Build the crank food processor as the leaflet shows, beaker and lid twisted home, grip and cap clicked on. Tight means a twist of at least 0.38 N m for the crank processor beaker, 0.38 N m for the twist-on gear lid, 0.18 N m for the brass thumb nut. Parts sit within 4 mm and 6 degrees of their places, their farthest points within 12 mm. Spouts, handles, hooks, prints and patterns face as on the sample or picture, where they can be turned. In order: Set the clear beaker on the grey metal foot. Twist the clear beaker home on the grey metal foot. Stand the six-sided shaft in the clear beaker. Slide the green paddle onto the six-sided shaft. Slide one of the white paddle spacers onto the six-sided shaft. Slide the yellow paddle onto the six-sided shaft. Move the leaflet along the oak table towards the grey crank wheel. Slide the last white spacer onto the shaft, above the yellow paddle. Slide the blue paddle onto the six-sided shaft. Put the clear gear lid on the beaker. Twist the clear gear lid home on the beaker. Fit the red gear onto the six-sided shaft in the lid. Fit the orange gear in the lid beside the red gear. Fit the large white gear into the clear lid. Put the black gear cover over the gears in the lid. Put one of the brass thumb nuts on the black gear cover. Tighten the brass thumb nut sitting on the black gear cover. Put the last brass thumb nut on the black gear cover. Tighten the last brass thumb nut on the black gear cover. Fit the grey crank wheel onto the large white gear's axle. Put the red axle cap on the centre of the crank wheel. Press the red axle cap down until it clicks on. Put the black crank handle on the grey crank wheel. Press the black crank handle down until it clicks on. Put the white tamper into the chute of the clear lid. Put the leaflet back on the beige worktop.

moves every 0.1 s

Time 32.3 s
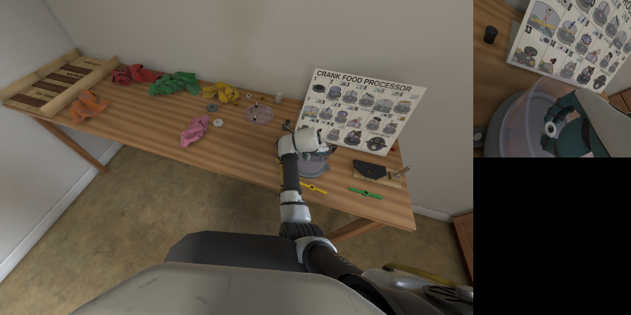C556 R577662360505600496576499565019t515530624i524563625m506564626r490543556l478542551e540626268 E504556

R499489499t500495500i500505500m500505500
R499481499501500501500t500493500i500508500m500508500r500498504l500499504
R499472499502500502500i500505500m500505500l500499503
R499466499502500502500t500497500r500498507l501498506
R500462499502500502500r500500504l500499503
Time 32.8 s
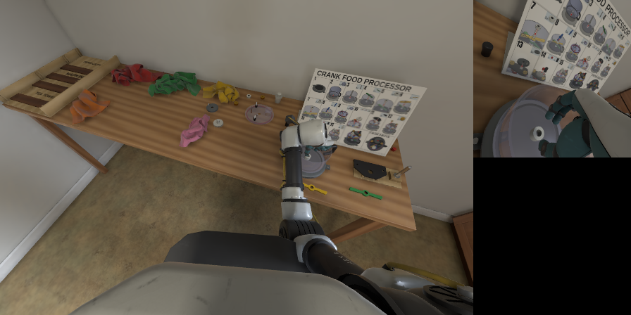C556 R577650360503600498576499565033t515523624i524570625m506571625r490541562l478540556e540625269 E504556

R499463499501500502500r500500504l500500503
R499469499501500502500l500500502
R499475499501500502500r500500502l501499502
R500485499r500500502l501500501
Rl501500501
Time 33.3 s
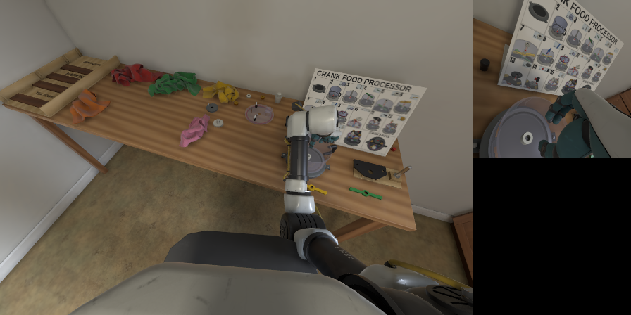C556 R577638360500600500576500565033t515523624i524570625m506571625r490541565l479539559e541623273 E504556

R499498499r500499501l500500501
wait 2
R503496500500495500500t500498500i500503500m500502500
R507494501500489500500
R512495501500484500500i500502500m500502500
R514498502501482500500
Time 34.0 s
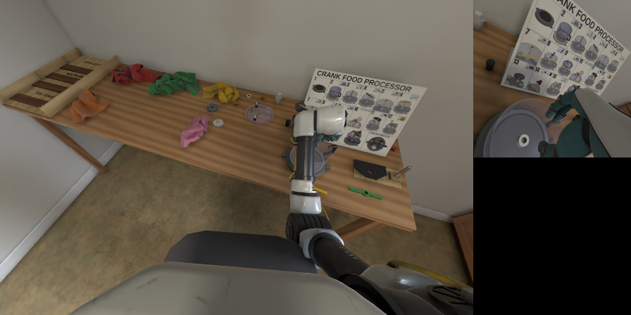C556 R580637360500600500567500574037t515521624i524573625m506573625r490540566l478539560e546623272 E504556

R515500502501481500500
R515500502500480500500
R515501502500480500500
R515500502501480500500
R515500502501481500500
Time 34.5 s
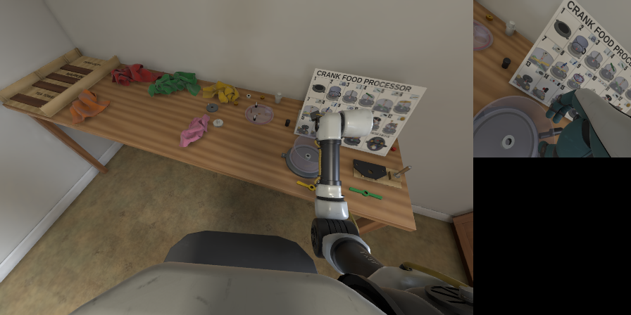C556 R588638362500600500537500593037t515521624i524573625m506573625r490540566l478539560e562623269 E504556

R515500502500481500500
R515501502500481500500
R514501502500480500500
R512502501500480500500
R511504501501481500500
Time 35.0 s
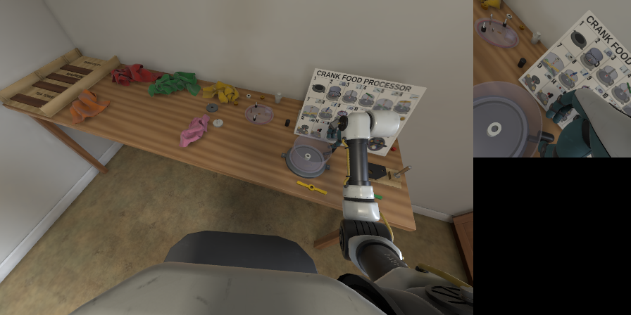C556 R595640363500600499503501600037t515521624i524573625m506573625r490540566l478539560e577619267 E504556

R512509501501483500500
R512514501500485500500
R509520501500491500500
R505524501
R501516500
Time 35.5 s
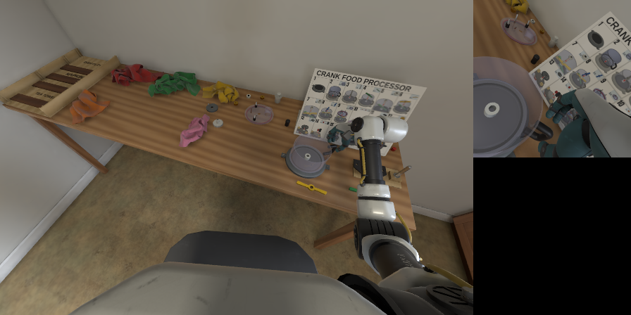C556 R601649364500600500482500598037t515521624i524573625m506573625r490540566l478539560e582616267 E504556

R499505499
hold
hold
hold
Rt500505500i500495500m500495500
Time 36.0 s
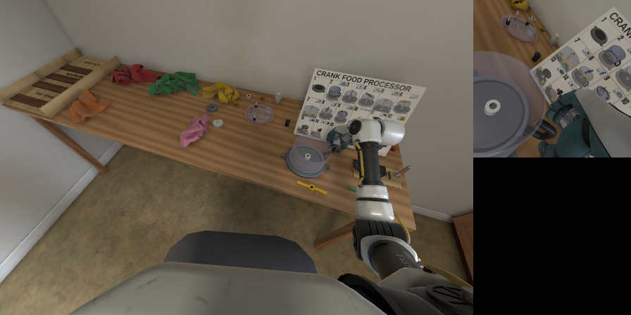C556 R601650365500600500482500598037t515521624i524573625m506573625r490540566l478539560e582616267 E504556

hold
Rt500505500i500495500m500495500
Rt500504500i500495500m500495500
Rt500504500i500495500m500495500
Rt500504500i500495500m500494500
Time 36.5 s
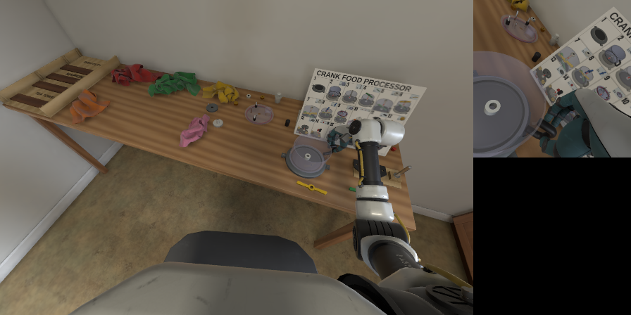C556 R601650364500600500482500598021t515529624i524564625m506564626r490540566l478539560e582616267 E504556

Rt500504500i500495500m500494500
Rt500504500i500495500m500494500
Rt500504500i500495500m500499500
Rt500504500i500495500
Rt499500500i500495500
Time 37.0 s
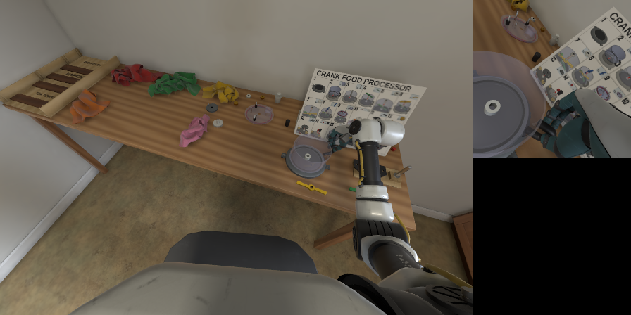C556 R601650365500600500482500598011t515533625i524558626m506560626r490540566l478539560e582616267 E504556

Rt500504499i499498499m500496499
Rt501513496i498494497m500492497r500500498l500500498
Rt502521493i498491496m499490496r500500497l501500497
Rt502522492i498490496m499490495r500500497
Ri498490496r500500497l501501497
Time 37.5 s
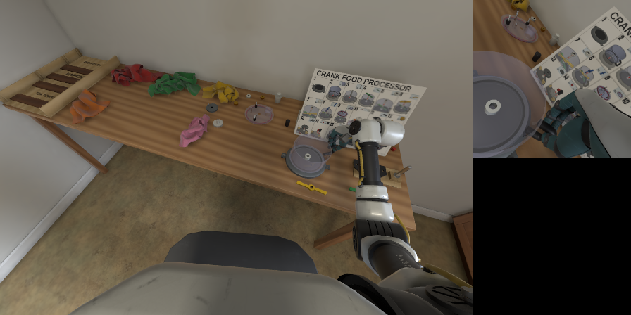C556 R601651364500600500482500598007t515535624i524557625m506558625r490540563l479539557e582616267 E504556

R499498497500503500500m499490495r500500497
R500498492500509500500r500500497l500500498
R500498488500513500500r500500497l500500498
R500498486500515500500
R499498486500515500500r500501497l500501498
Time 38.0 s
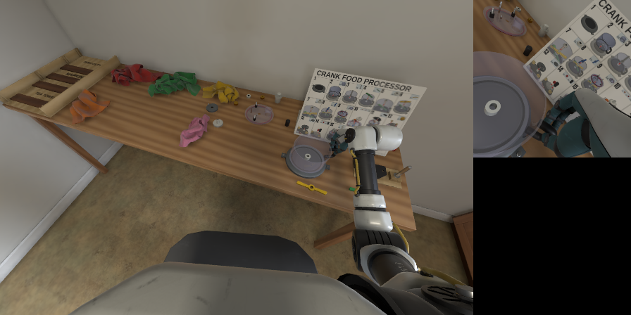C556 R601651360500600500501500600007t515535624i524557625m505558625r490540559l479540553e581619262 E504556

R499498486500514500500
R498498486500514500500
R497498486500515499500r499501499l500501499
R496498487500514499500
R496498488500512500500
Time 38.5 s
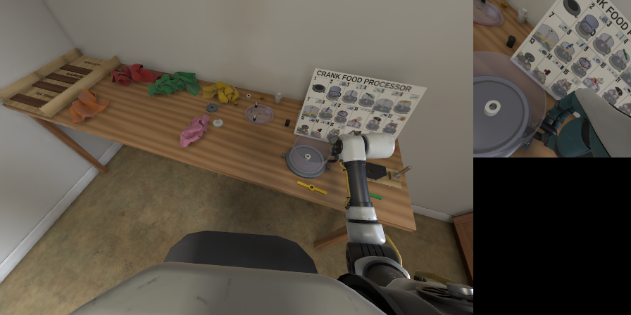C556 R600651354500600500526500597007t515535624i524557625m505558625r490541557l478542552e578623255 E504556

R497498490500510500500r500502499
R497498493500507500500
R498498495499504500500
hold
Rt503518493i498488496m500487495l500500499
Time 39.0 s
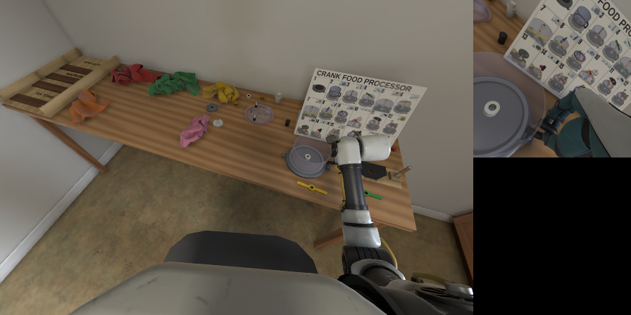C556 R600651352500600500534500594007t515537624i524558626m506560626r490543556l478542551e575625253 E504556

hold
hold
R499498499500497500500t501509497i498494498m500493497
R499498501500495500500t499500500i499500500m499500500l500500501
R499497501t500498500i500502500m499502500
Rt500497500i500504500m499505500
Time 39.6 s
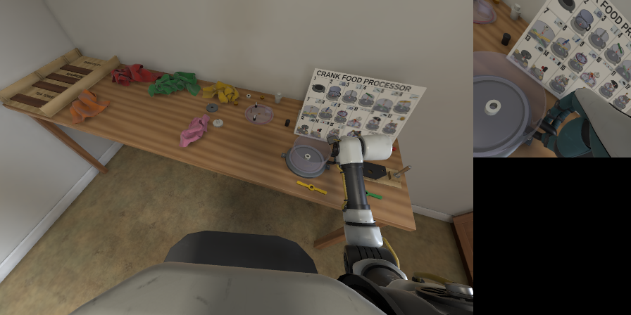C556 R600651352500600500530500595012t515534624i524560626m505561626r490543556l478542551e577624254 E504556

R499497500t500490499i500511499m500510499r500499502l500500501
R499495500t500488500i500511500r500498506l501497503
R499485500t500492500i500507500m501505500r500499504l501499503
R499474500r500497504l501498504
R499467500r500498504l501500505
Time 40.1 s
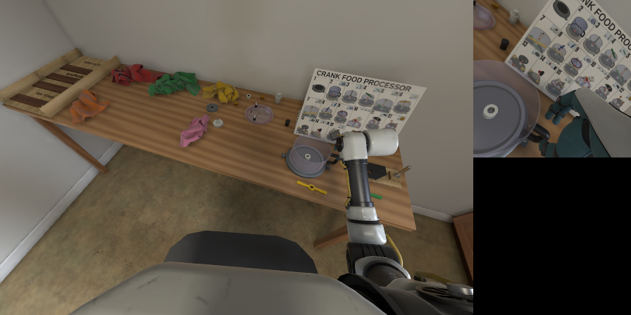C556 R600644353500600500530500595032t515523624i524570626m506570625r490540562l478539556e578623255 E504556

R499468499
R499479499l500500502
R499491499r500500502l500500501
hold
Rr500501501
hold
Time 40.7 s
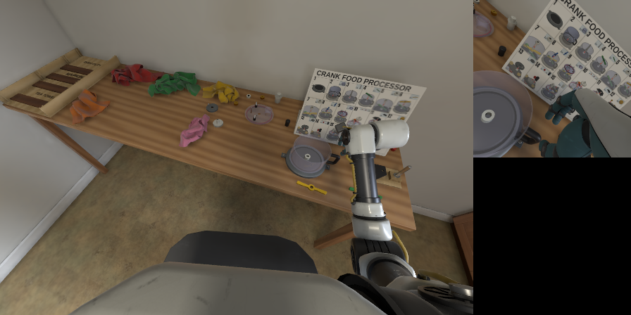C556 R600637352500600500530500595032t515523624i524570626m506570625r490540566l479539559e580621257 E504556

R506499498500501500500t500502500i500498500m500498500
R520499496500505500500t501509499i499494499m500495499r500500499l500500499
R534500492500508500500t500503500i499497500m500498500r500500501l501500500
R544501490500510500500t501510498i499494499m500495498r500500498l500500499
R548501489500511500500t500497500i500502500m500501500r500500501l500500501
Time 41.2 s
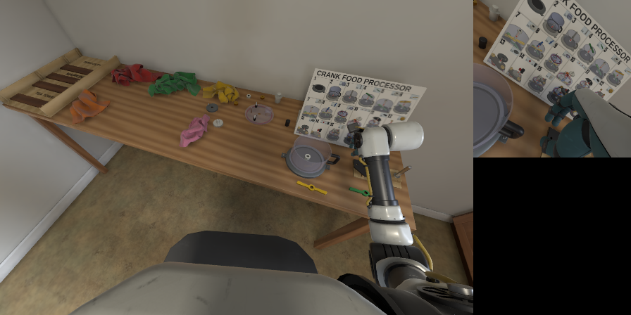C556 R613638350500600500539500592022t515529623i523565625m506566625r490540565l479539559e590617253 E504556

R548501489500512500500t500496501
R548501489500512499500m500503501
R548501489500512499500
R548500489500512500500
R549500489500512500500
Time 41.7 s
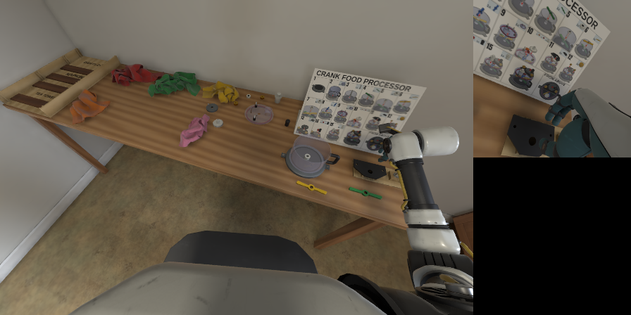C556 R638640345500600500558500582028t515525624i523568625m506568625r490540566l478539560e603608249 E504556

R549500490500512499500
R548501490500511499500
R544500490500510499500
R536500491500509500500
R524499494500507499500
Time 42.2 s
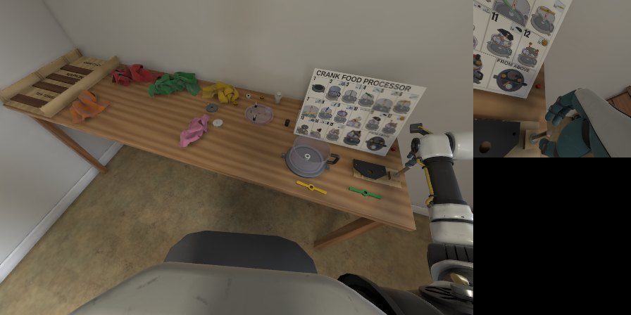C556 R662641340499600500572501569028t515525624i523568625m506568625r490540566l478539560e607601252 E504556

R511499497500503499500
hold
R498498499
hold
R498500499
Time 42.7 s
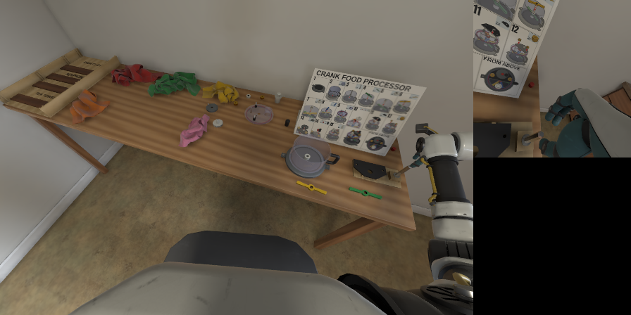C556 R665641340500600500574500567028t515525624i523568625m506568625r490540566l478539560e607601253 E504556

R498510498500499500500
R498520497
R499524498500499500500
R499520499
R498511499
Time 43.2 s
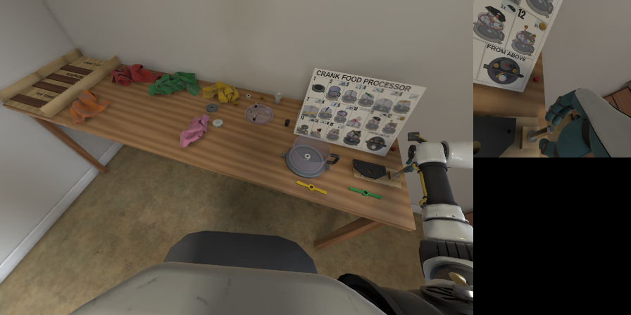C556 R665650339500600500573501568028t515525624i523568625m506568625r490540566l478539560e605604253 E504556

R498503499
hold
hold
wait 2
Rt500506500i500496500m500495500
hold
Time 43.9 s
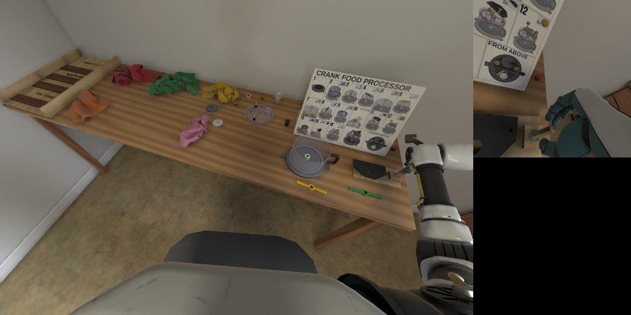C556 R665651339500600500573500568026t515526624i523567625m506567625r490540566l478539560e604604253 E504556

Rt500506500i500496500m500495500
Rt500505500i500496500m500495500
Rt500504500i500496500m500495500
Rt500504500i500496500m500495500
Rt500505500i500496500m500495500
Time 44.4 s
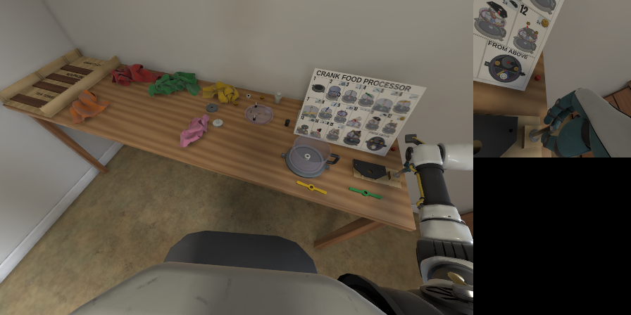C556 R665651339500600500573500568010t516534625i523560625m506559625r490540566l478539560e604604253 E504556

Rt499505500i500496500m500495500
Rt499500500i500495500m500501500
Rt500503499i500499500m500499499
Rt501508497i500498499m500496498r500500498l501500499
Rt501512496i499498498m500494498r500500497l501500497
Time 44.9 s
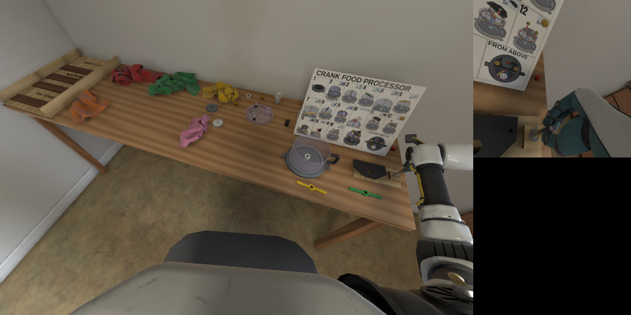C556 R665651339500600500573500568006t515536625i524558626m506557625r490540566l479539559e604604253 E504556

Rt501509497m500495498r500500497
Ri499496499r500500497l501500497
Rt500508498r500500497
Rr500500497l500500498
hold
